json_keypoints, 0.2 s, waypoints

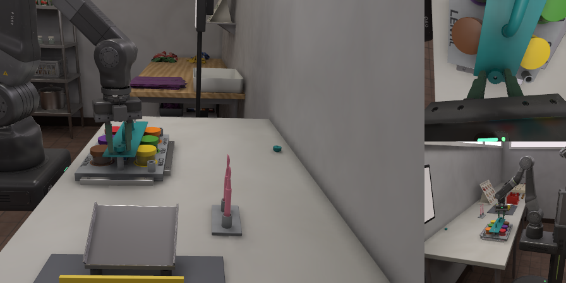R 374 -109 948, 0 0 -100, 94 35 0, 33. Base. Camera 558 -970 1268, 6 94 -33, 100 -5 4
{"arm": {"points": [374.0, -109.4, 1068.3, 349.6, -118.7, 948.2, 399.1, -100.2, 948.4]}, "base": [0.0, 0.0, 0.000]}

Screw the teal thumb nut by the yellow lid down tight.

{"arm": {"points": [374.5, -109.3, 1068.0, 350.1, -119.4, 948.0, 398.9, -99.2, 948.0]}, "base": [0.0, 0.1, 0.000]}
